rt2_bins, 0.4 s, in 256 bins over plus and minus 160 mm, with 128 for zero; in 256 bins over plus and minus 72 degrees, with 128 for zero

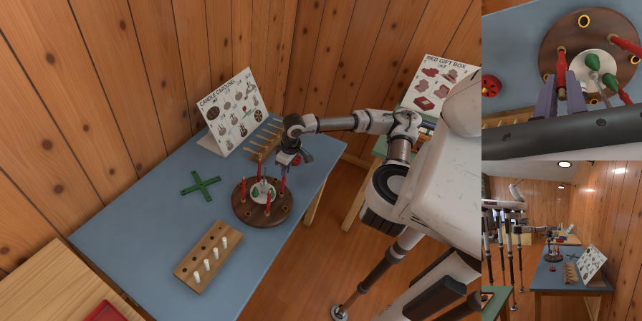R 584 -144 184, 0 0 -100, 0 100 0, 13. Base. Camera 310 548 990, 40 -57 -72, -82 -58 0

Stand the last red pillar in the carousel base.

0 128 128 118 128 128 128 254 128 128 128
